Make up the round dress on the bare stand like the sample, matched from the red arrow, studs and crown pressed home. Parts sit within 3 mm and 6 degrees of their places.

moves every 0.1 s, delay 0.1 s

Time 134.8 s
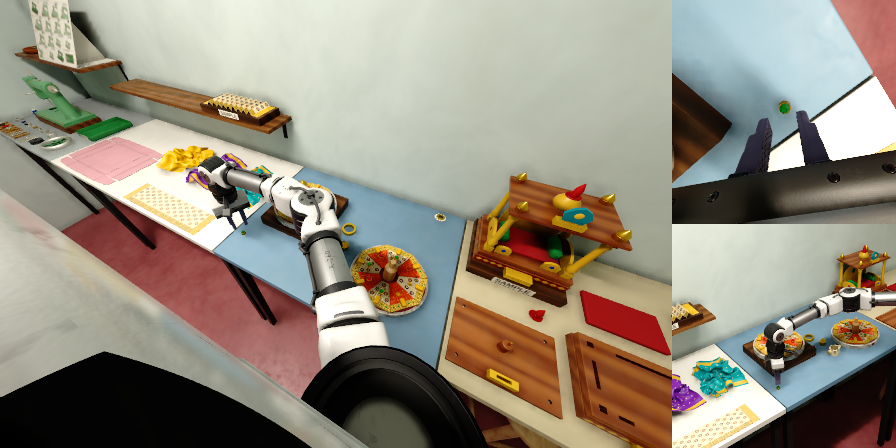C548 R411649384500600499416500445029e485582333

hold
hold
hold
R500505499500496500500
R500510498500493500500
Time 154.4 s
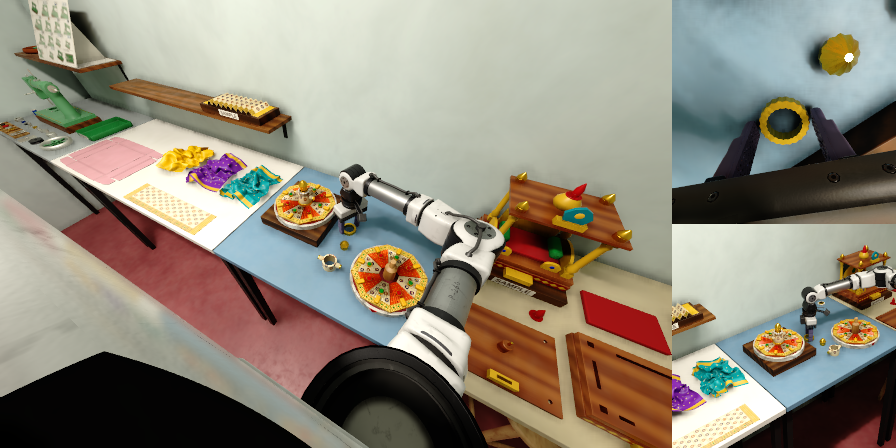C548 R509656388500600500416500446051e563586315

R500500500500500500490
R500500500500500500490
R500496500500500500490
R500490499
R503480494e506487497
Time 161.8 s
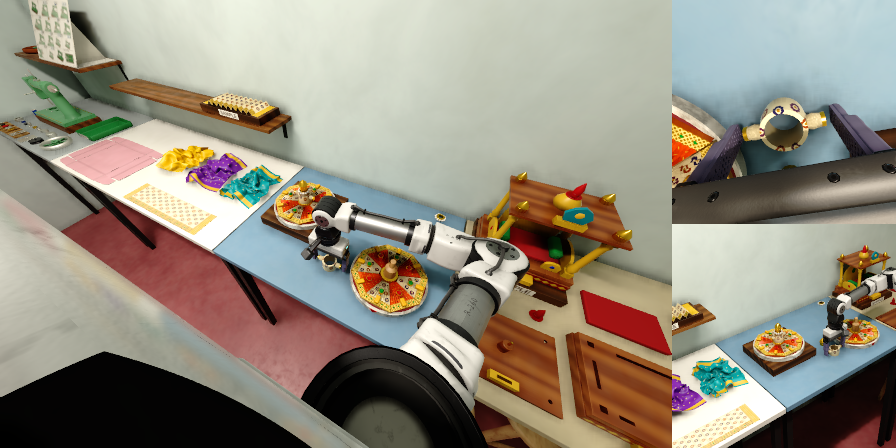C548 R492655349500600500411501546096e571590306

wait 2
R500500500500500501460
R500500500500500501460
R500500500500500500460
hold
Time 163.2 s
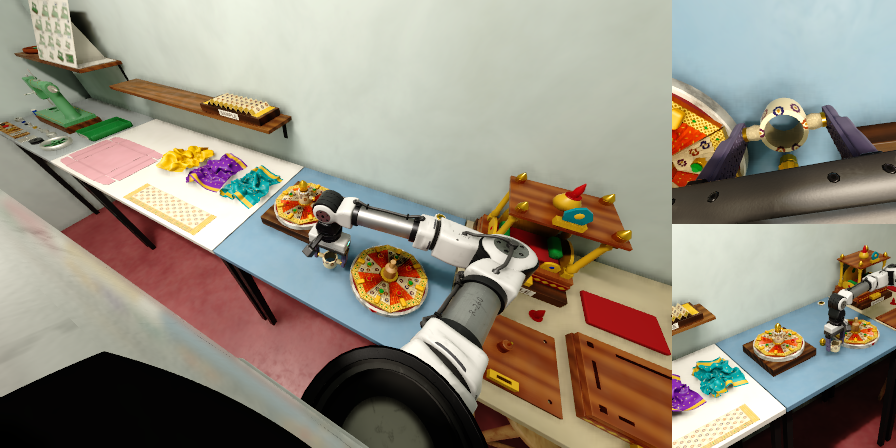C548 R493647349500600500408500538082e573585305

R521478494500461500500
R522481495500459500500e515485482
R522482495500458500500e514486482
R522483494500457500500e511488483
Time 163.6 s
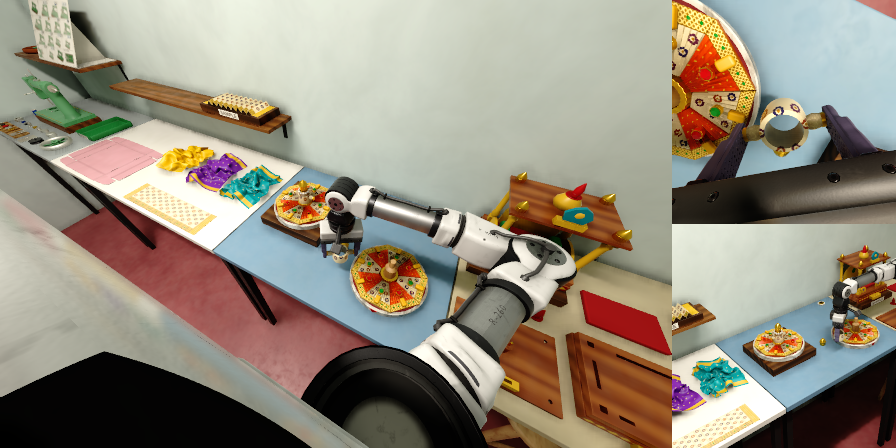C548 R503636347499600501403500478082e580577297

R522484494500457500500e511492482
R522485494500458500500e512492482
R521487494500458500500e511494481
R522487495500457500500
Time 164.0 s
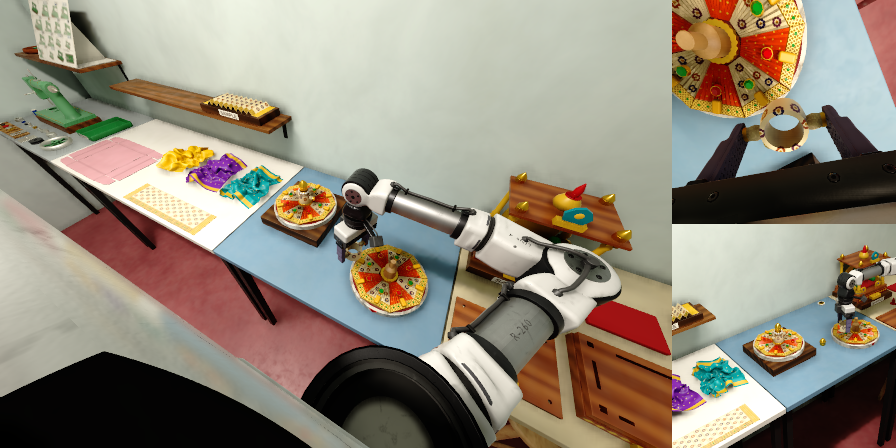C548 R511630344499600500429500430082e584575291

R522487495500457500500
R522488494500457500500
R522489494501456500500
R522491494501456500500
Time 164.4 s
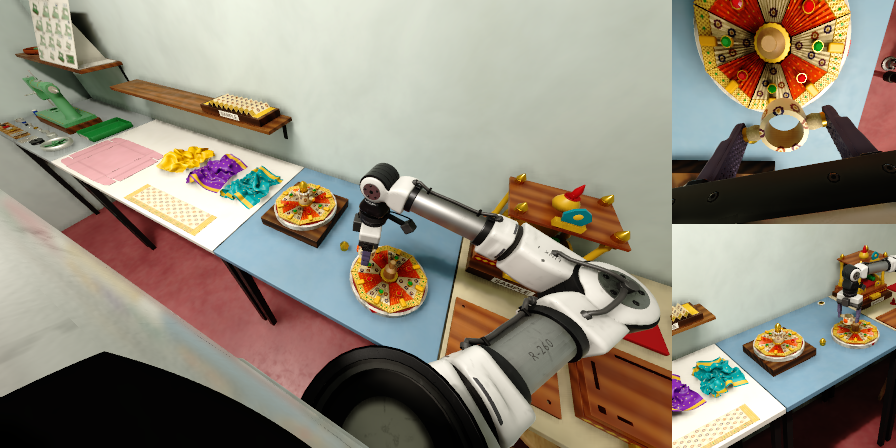C548 R522625342500600500492500400082e589575280

R523492494500456500500
R523493495500456500500
R522497495500456500500e507497481
R522502494500457500500e506498480
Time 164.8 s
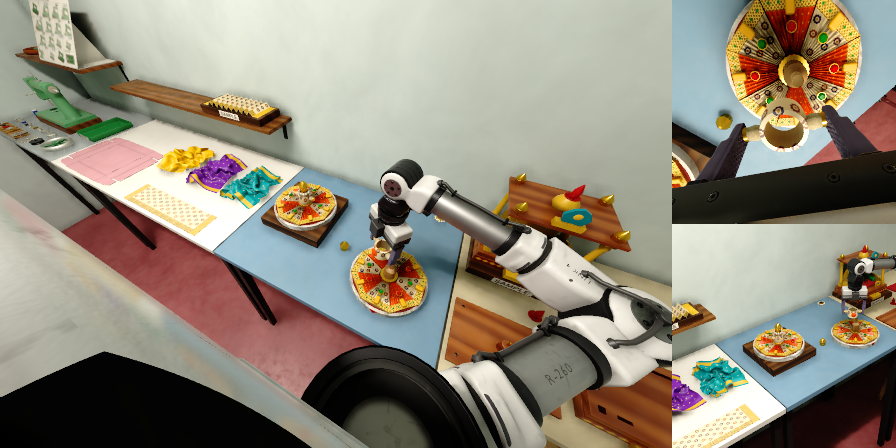C548 R532622339500600500554500416082e592575272

R519513495500463500500
R513528497501475500500
R506533498501487500500
R502526499500495500500
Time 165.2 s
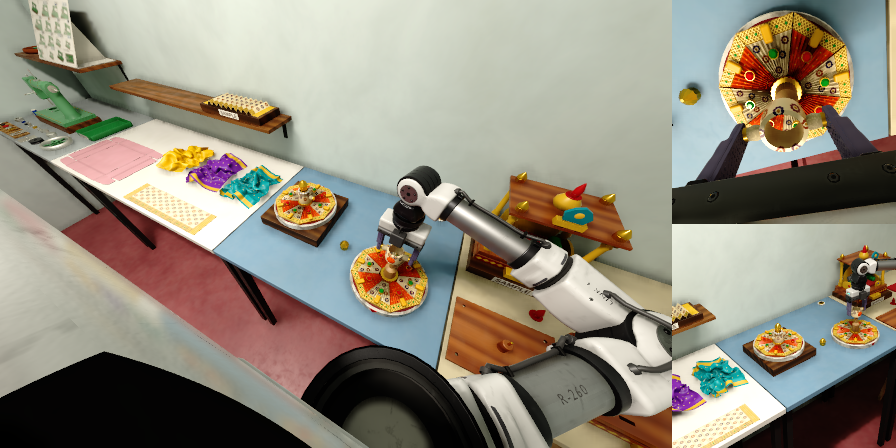C548 R538627338500600500584500446082e593578266

R500514500500498500500
R500506500
Re500497500
hold
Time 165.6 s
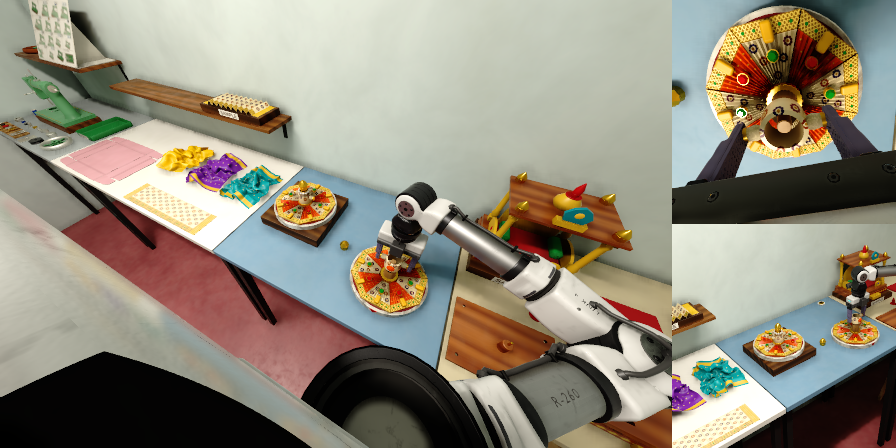C548 R539634337500600500587500451082e593583265

hold
hold
R500503500
R499507499
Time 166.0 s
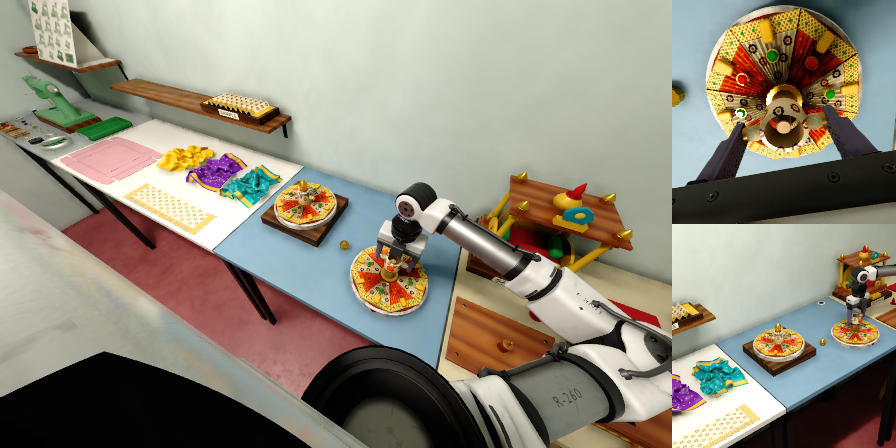C548 R539634337500600500587500451082e593581265

R499511499
R500513500
R500515500
R500515500
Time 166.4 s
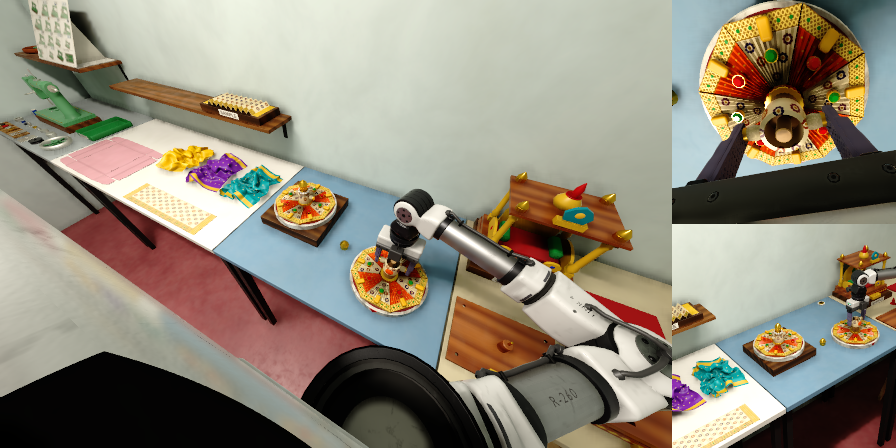C548 R539639337500600500587500451082e593584265

R500514500
R500512500
R499508500
R500505500
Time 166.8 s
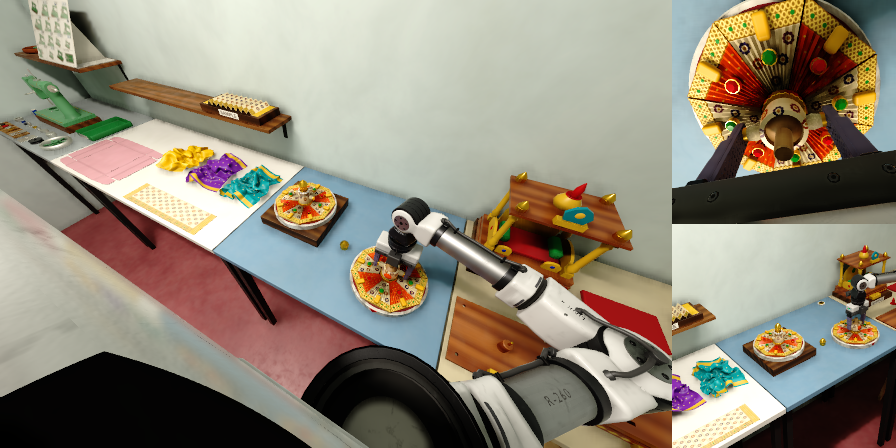C548 R538645337500600500587500451082e593587265

hold
hold
hold
R500501500500501500510
hold
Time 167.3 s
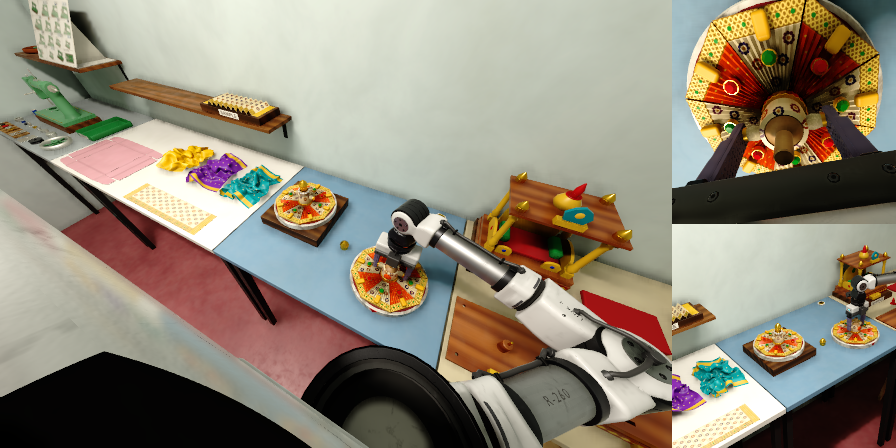C548 R538646337500600500587500451082e593588265

hold
hold
hold
hold
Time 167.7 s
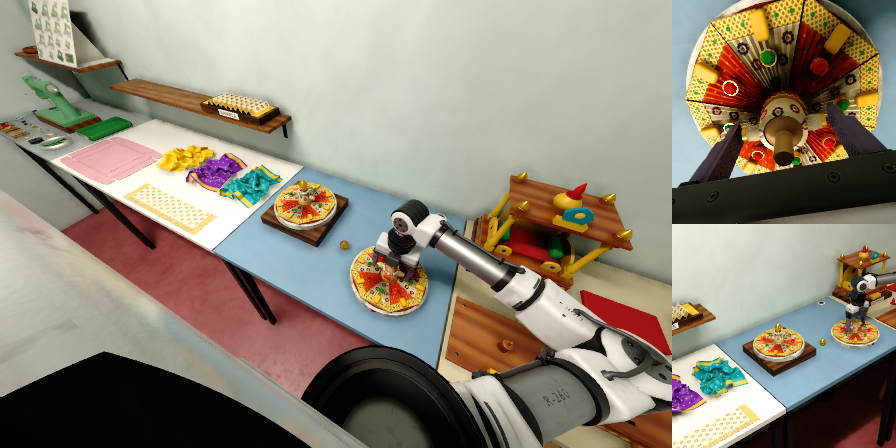C548 R538646337500600500587500450092e593588264

R500498500
R500493500
R501486501500499500500
R505476505500501499500
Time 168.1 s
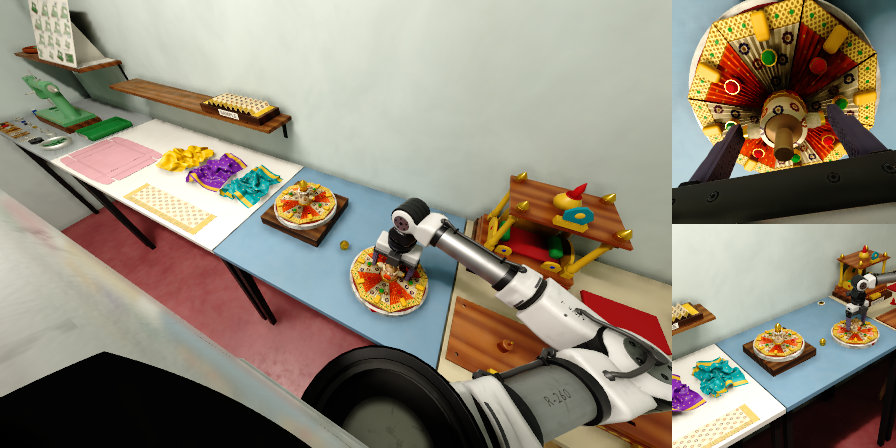C548 R538644337500600500587501450092e593587264

R510470511501503499500e500481506
R522479524503507498500e500485506
R533493537504512497500e498492511
R539502543504514497500e497499513
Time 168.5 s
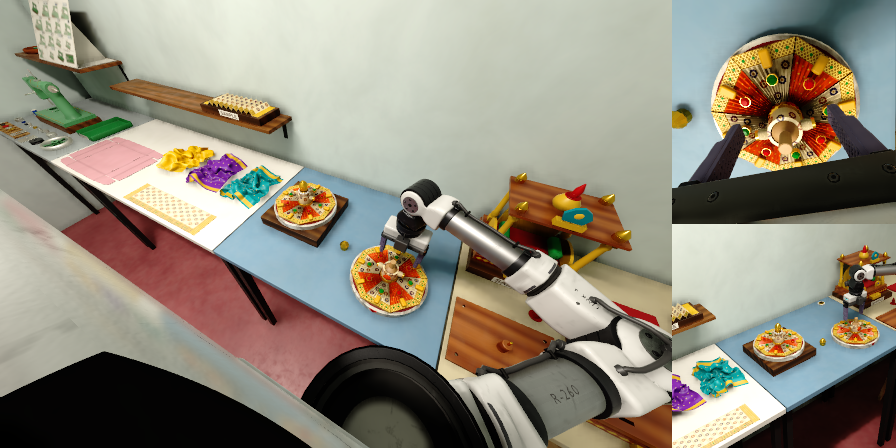C548 R545635345502600503583500444092e593582266

R540505544505514496500e496500515
R540507543505513495500e495501517
R540508543505513495500e493499522
R540508544505514495500e492499523
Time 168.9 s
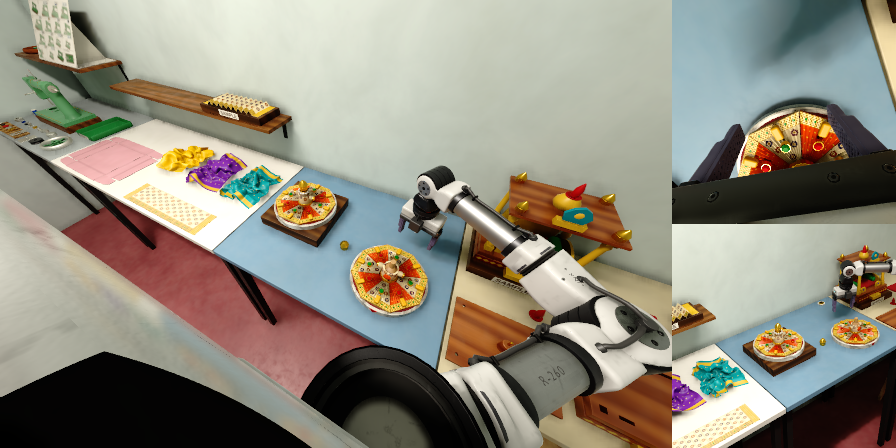C548 R564637365509599508568500427092e591581276

R541508543505514495500e490501526
R540509543504514495500e488501527
R540510543504513495500
R540511543504513494500
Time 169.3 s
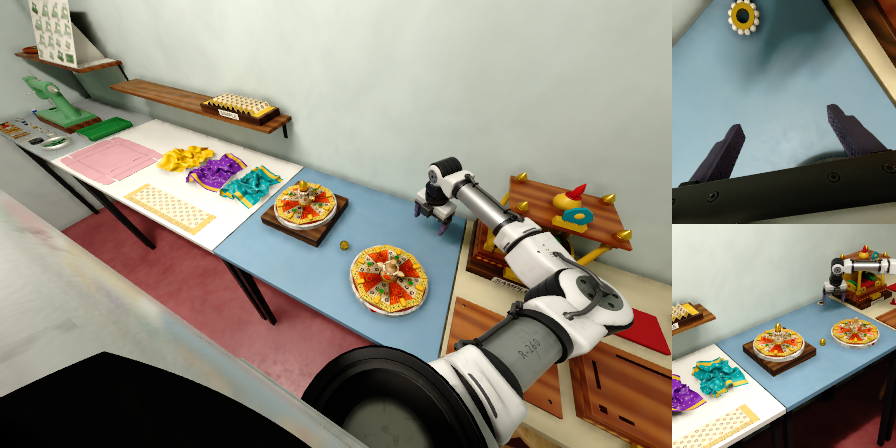C548 R581641383517598511552500414092e585581288

R540511542503513494500
R537511539503513494500
R533511534503511494500
R524509525502508495500
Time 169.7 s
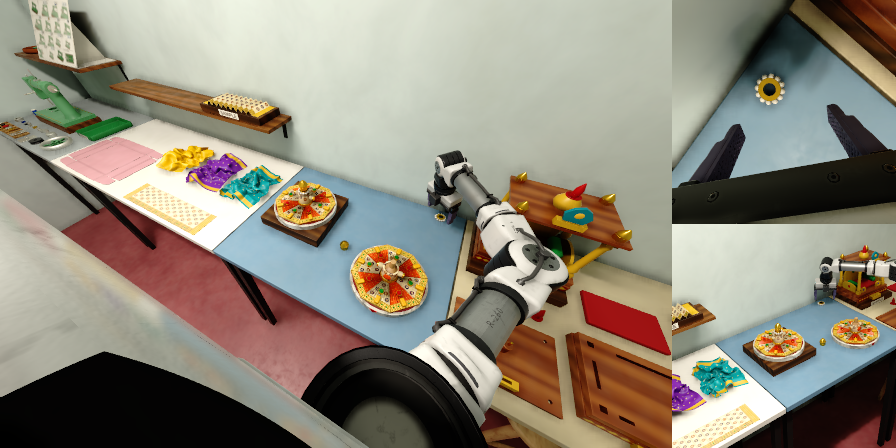C548 R595645397525596510537500407092e578583299

R515507516502505497500
R507504508
hold
hold
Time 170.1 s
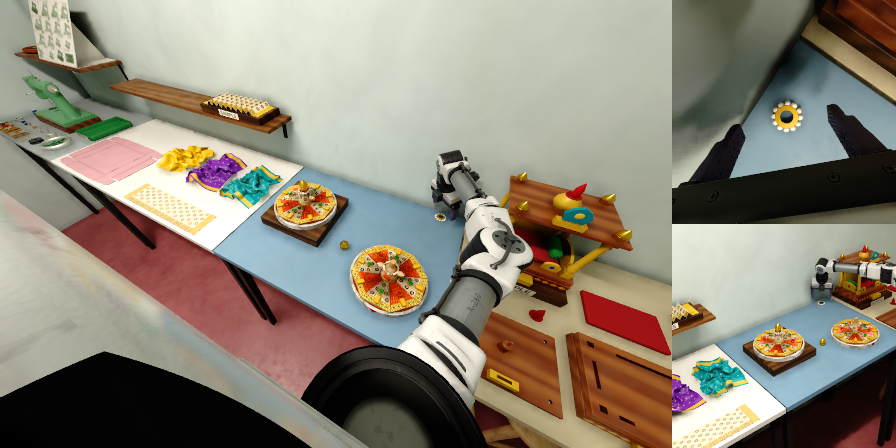C548 R600648403529595510531500405092e570584308

hold
R500506499500500500465e500499502
R501513499
R500518499
R500520499
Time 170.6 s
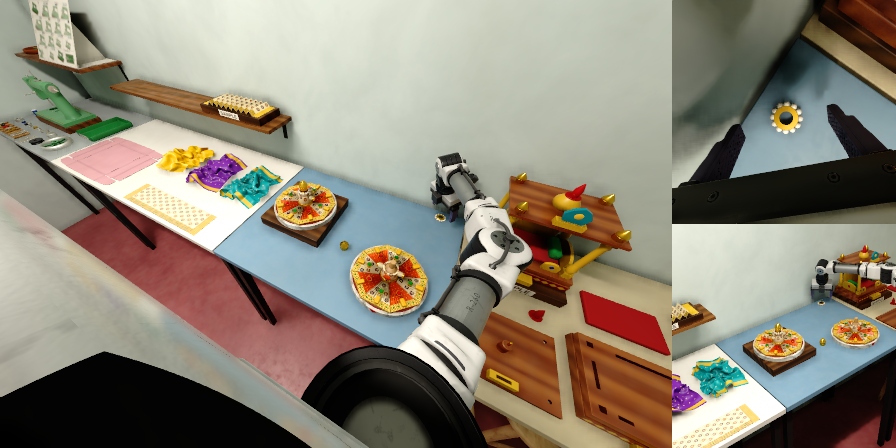C548 R600652403529595510531500405092e570586308

R500516499
R500510500
hold
hold
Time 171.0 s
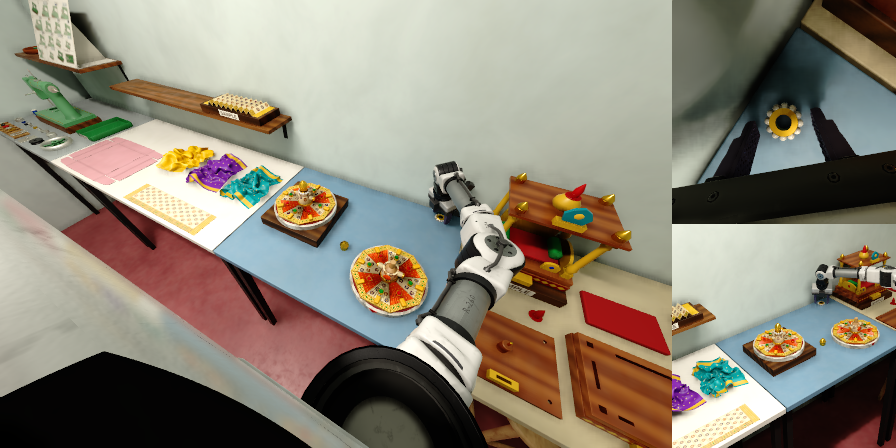C548 R600657403529595510531500405057e569589308

R500500500
hold
R500500500500500500460
R500500500500500500460
R500500500500500500460
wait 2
R500500500500500500460
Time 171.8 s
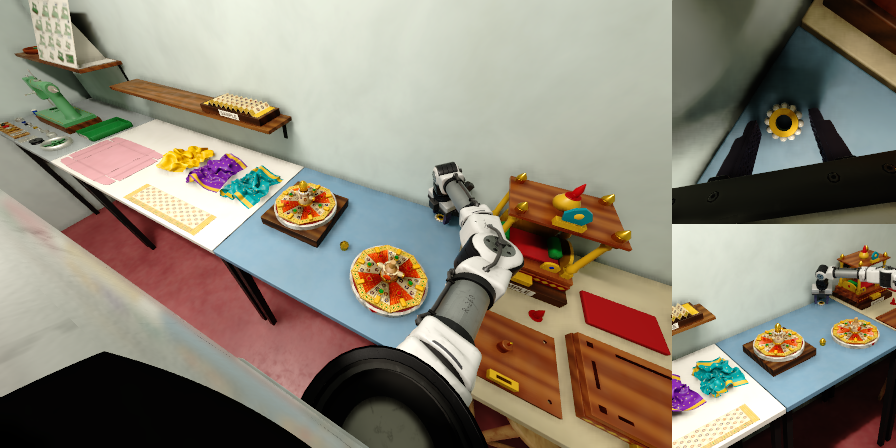C548 R600657403529595510531500405047e569589308

R500500500500500500490
R500500500500500500490
R500499500500500500490
R498494498
R495488494
R485481483
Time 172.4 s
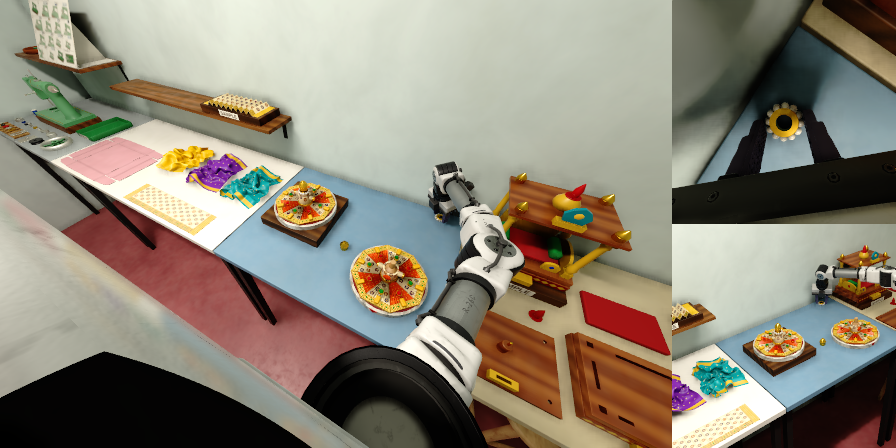C548 R600657402529595510531500405042e569588308

R474477471499501500500e527488471
R465476462e528486466
R460477457499501501500e525486466
R458477455499501501500
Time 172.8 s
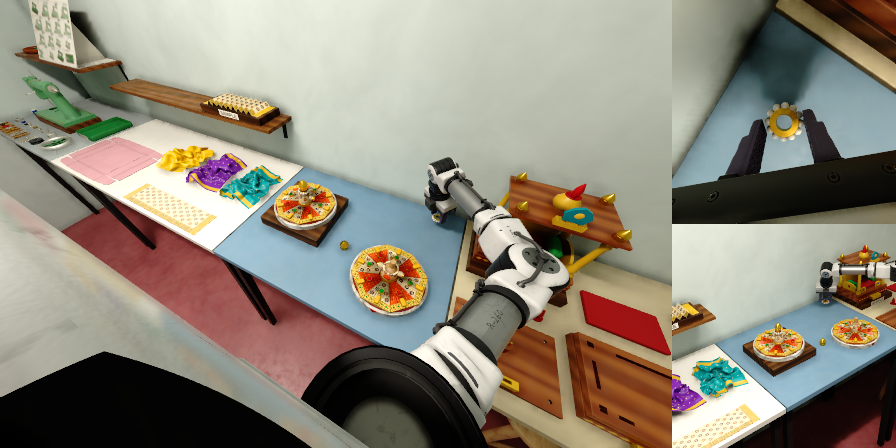C548 R588646390530595510530500405042e582582292

R458478455
R457479455499501501500
R457481455499502501500e510491479
R457482454
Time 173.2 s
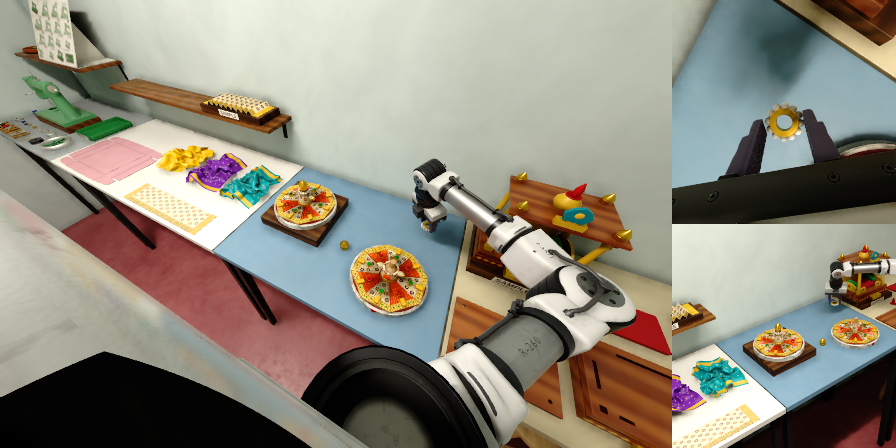C548 R573637374530595510529501404042e588580283

R457482454498501501500
R457484454498501501500e505488488
R457486454
R460490456499502500500e502476494
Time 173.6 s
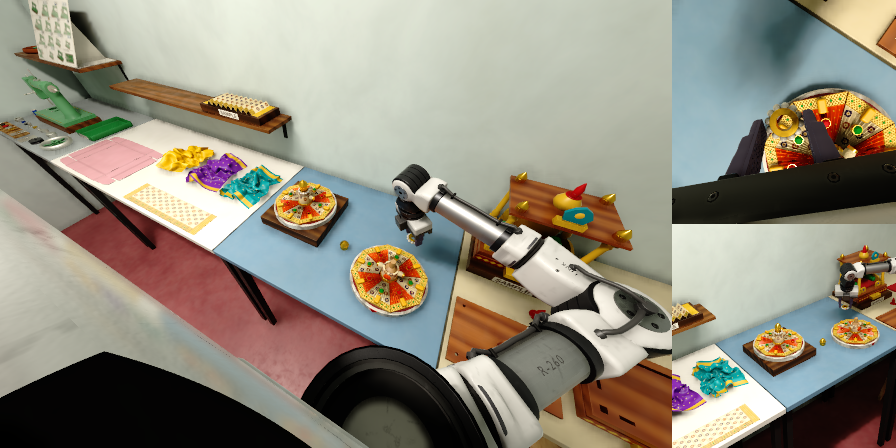C548 R555629354530595509528501404042e590576276

R464495462e499468499
R475502473e498475501
R485506484
R493505493
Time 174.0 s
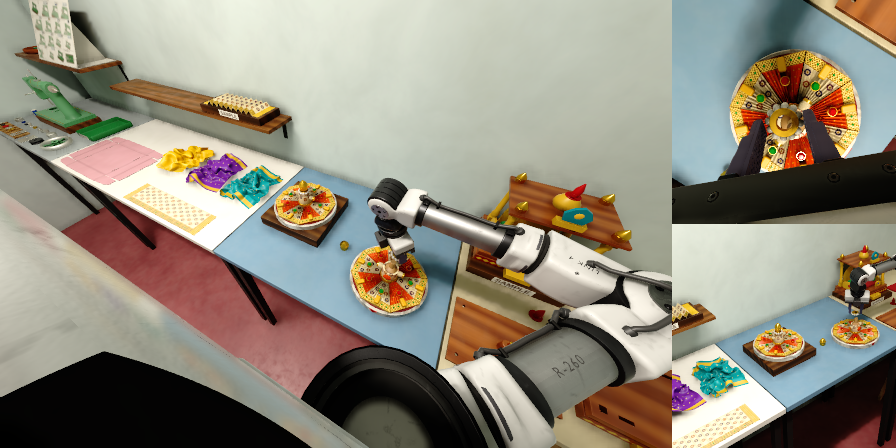C548 R541627339531595509526500404042e591566275

hold
hold
hold
R499504501
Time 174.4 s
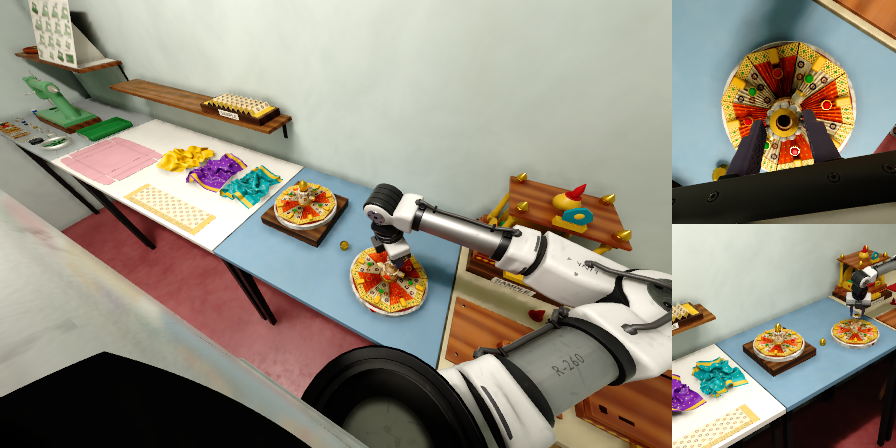C548 R539628337530595508526500404042e591566275

R498508501
R498512500
R500514500
R500514500500500501500
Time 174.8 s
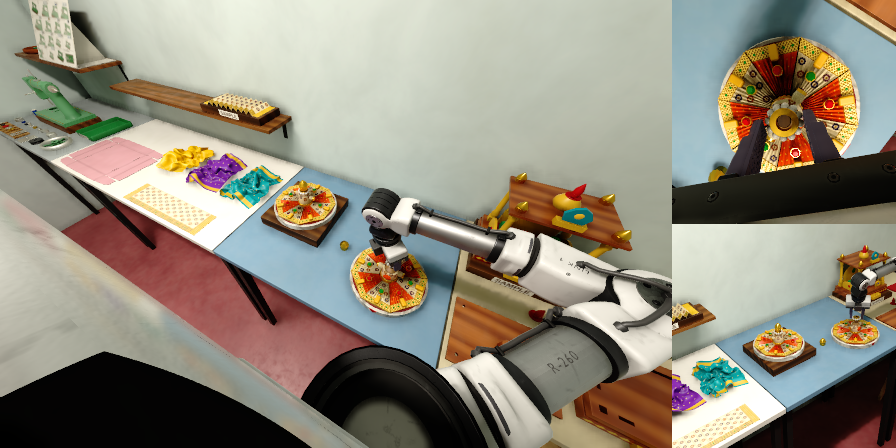C548 R538633337530595508526500404042e590569276

R500513500
R500509500
R500506500
hold
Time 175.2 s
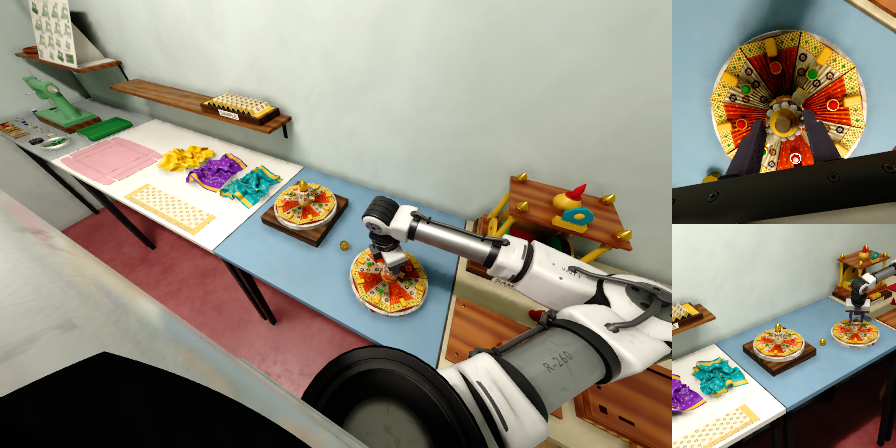C548 R538637337530595508526500404042e591571276

hold
R500500500
hold
hold
hold
R500500500500500500511
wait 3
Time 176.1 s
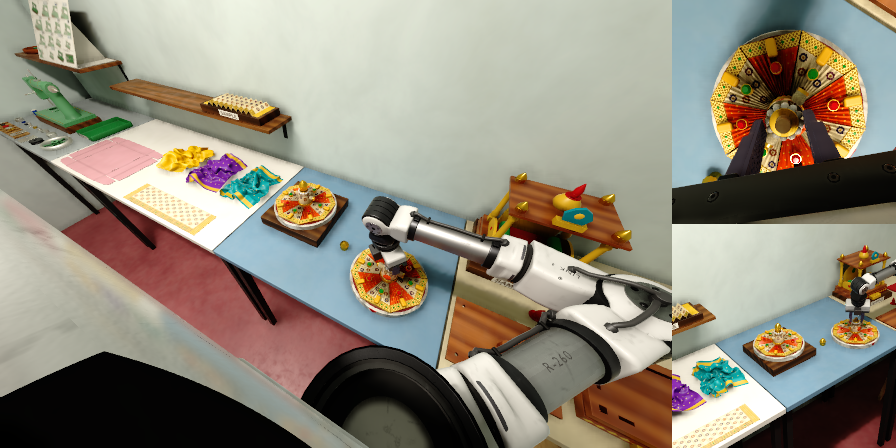C548 R538637337530595508526500404042e591571276

hold
hold
R500498500
R500491500
R498482502
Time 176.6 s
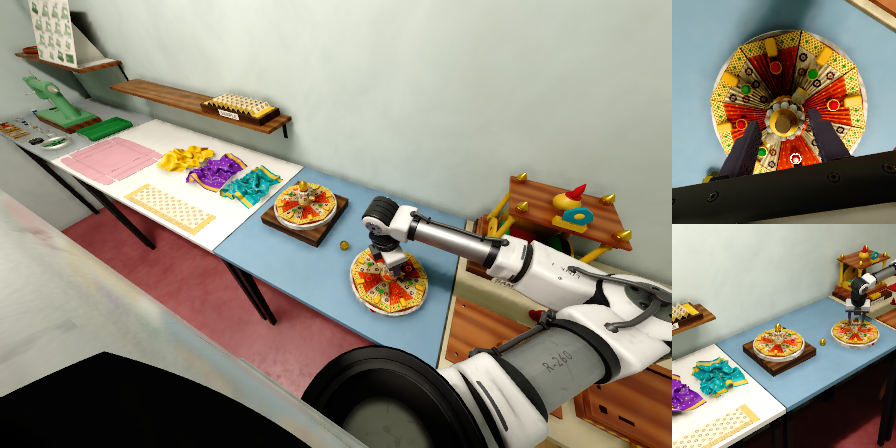C548 R538637337529595508526500404053e591571276

R494473506499500501500
R486473514499500504500
R474487525498499507500
R465504532497498509500e484509537
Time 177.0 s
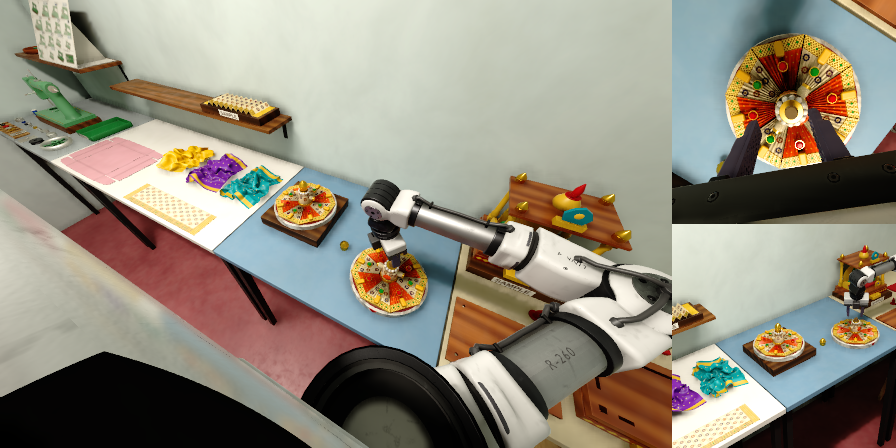C548 R534626342526596507526500404053e588568282

R462515534497498509500e482515538
R463520534498499509500e481520536
R464524533498499510500e480521532
R466526531498499509500
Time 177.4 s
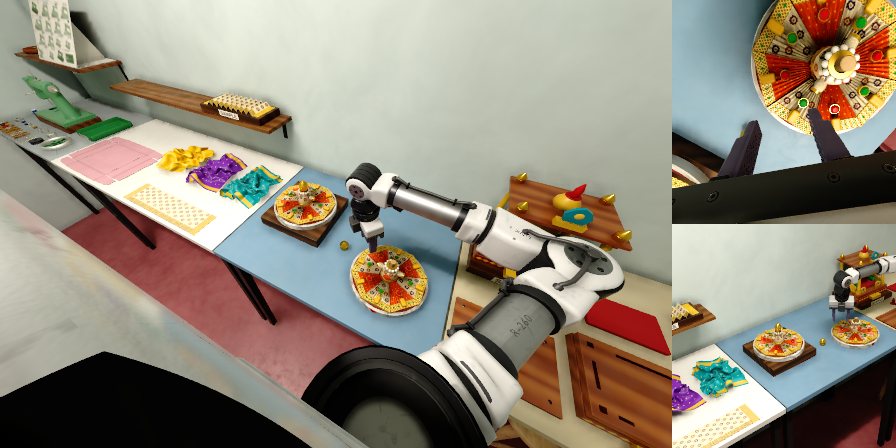C548 R520632354514599504529499404053e582573294

R469525528498499508500
R475521523499499507500
R484517515500499504500
R492511508500499502500
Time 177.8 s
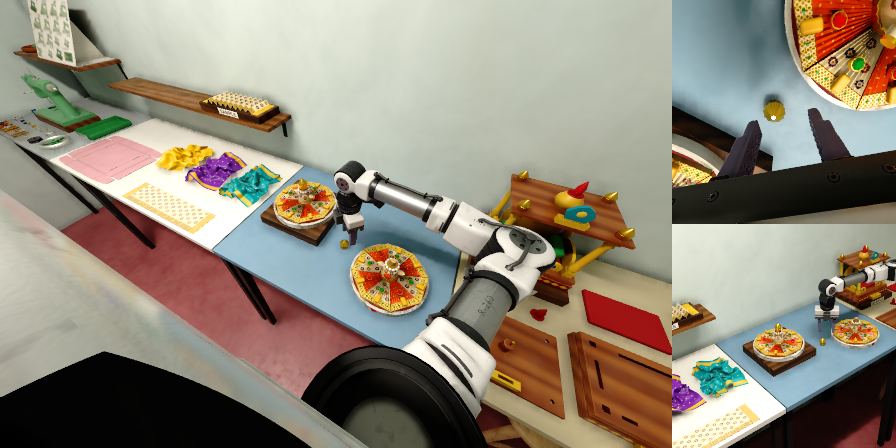C548 R506641366501600500530499405053e572582306

R497505503
hold
hold
R501508500500500500494
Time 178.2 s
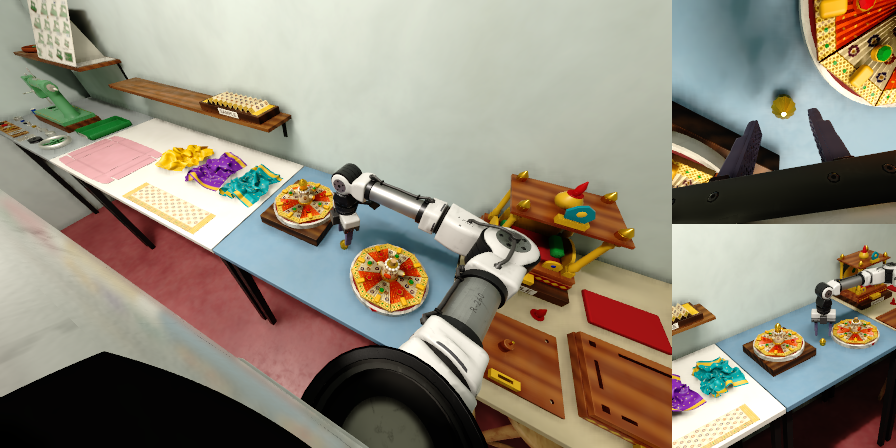C548 R504643368500600500531500405053e571583307

R501516501
R500523501
R500525500
R500520499
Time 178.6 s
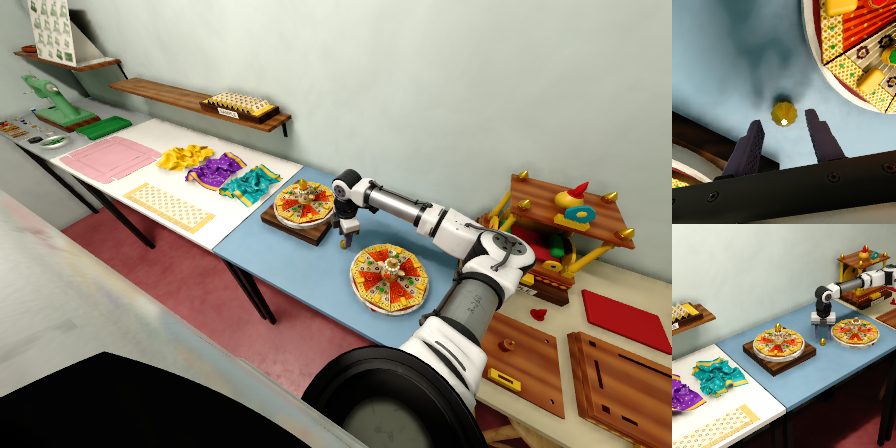C548 R505650368500600500531499405047e571588307

R500512500
R500506500
hold
hold
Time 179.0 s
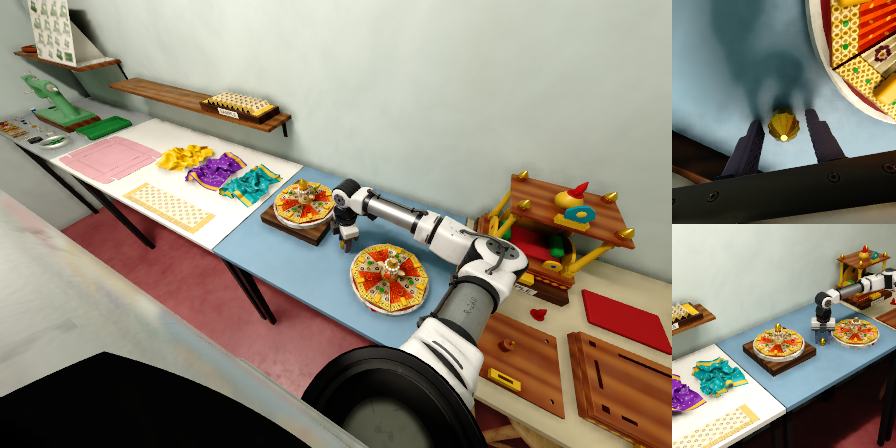C548 R505655368500600500531499405047e570590307

hold
R500499500500500501460
R500500500500500501460
R500500500500500500460
R500500500500500500460
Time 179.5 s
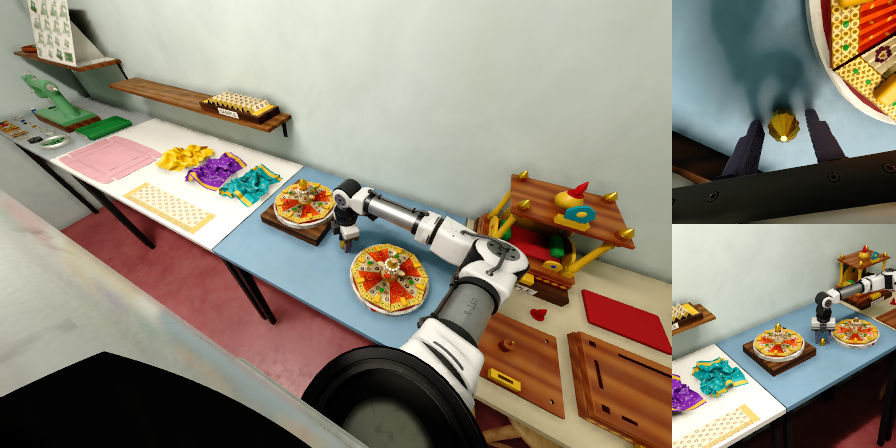C548 R505655368499600500531500405042e571590306

R500500500500500500469
hold
R500496500
R501489499e502491500
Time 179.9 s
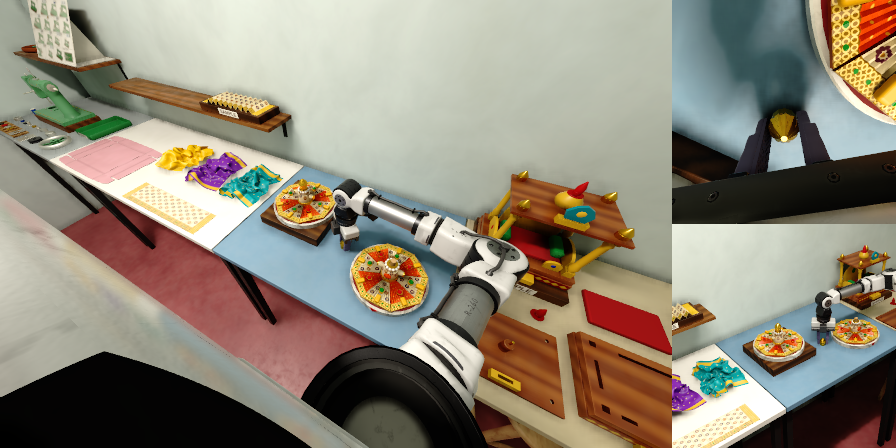C548 R505655368500600500531500405029e571590306

R508478493e508486494
R517466484e518480483
R527458476
R534457469500499500500
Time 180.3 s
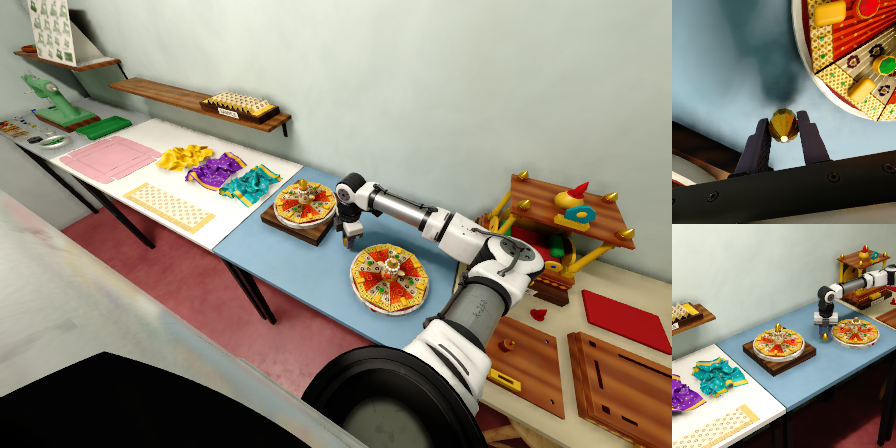C548 R510644363500600500531500405029e578582300

R539460464
R541464461499499500500
R542471461499499500500e525484448
R541480462499499500500
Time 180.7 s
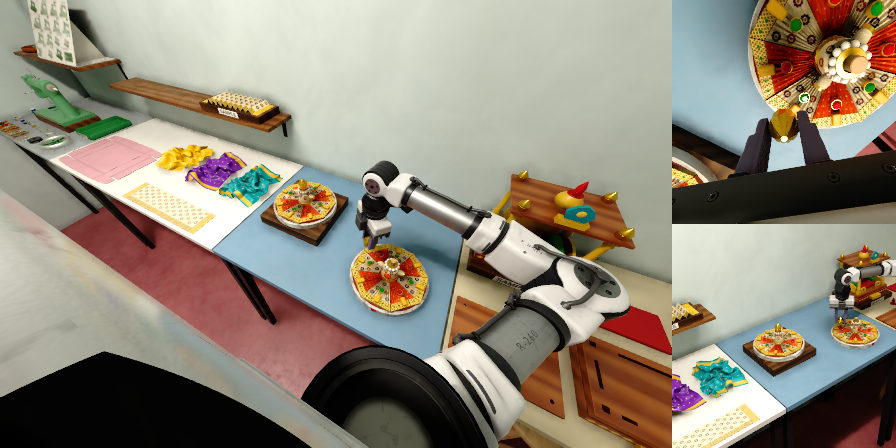C548 R526627348500600501532501405029e589575279

R533492470499499500500
R520505482
R508510493
R502506498
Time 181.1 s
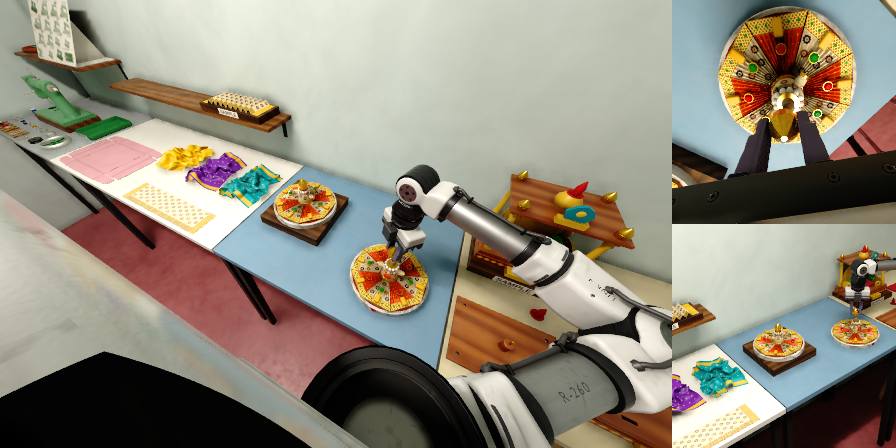C548 R538626338499600500533500406029e593576266

hold
hold
R501504499
R502509499
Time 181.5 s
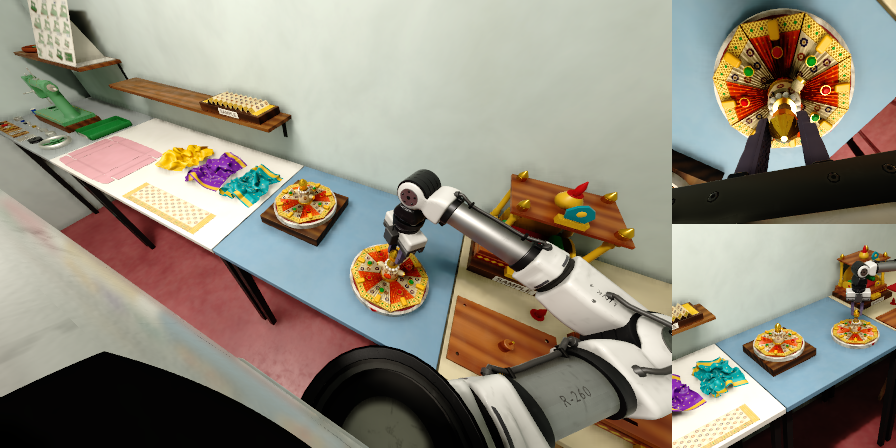C548 R538626337500600500533500406029e593576266

R501513499
R500514500
R500514500
R500512500
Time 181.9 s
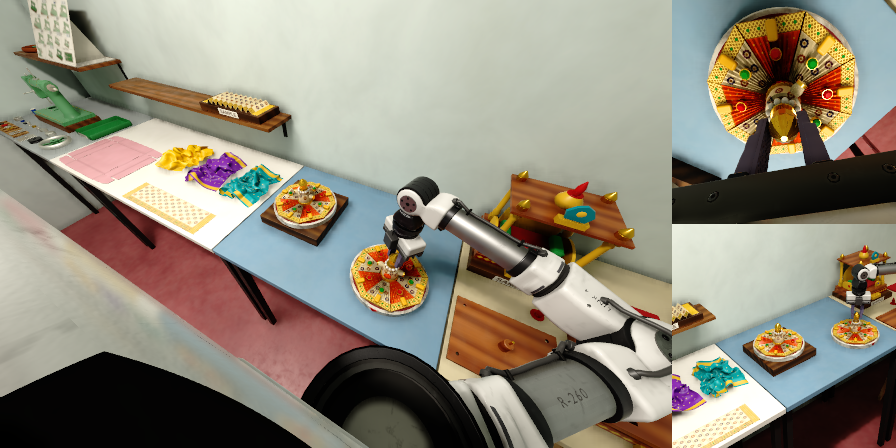C548 R539631337500600500533500406029e594579265

R500513500
R500514500
R500509500e500502499
R500503499e501496498
